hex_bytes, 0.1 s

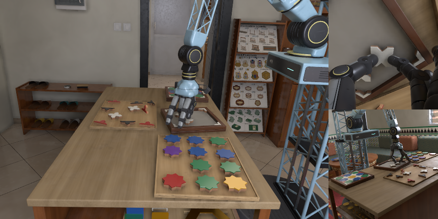R 116 422 1068, 0 100 0, -55 0 -84, 19, tips 0 -23 176, 30 105 171, 0 19 178, -30 104 172. Base. Camera 466, 1 34 94, 100 -4 0

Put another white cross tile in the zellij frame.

800800800800800800F9F8008008008008237E88008008008008167F1800800800
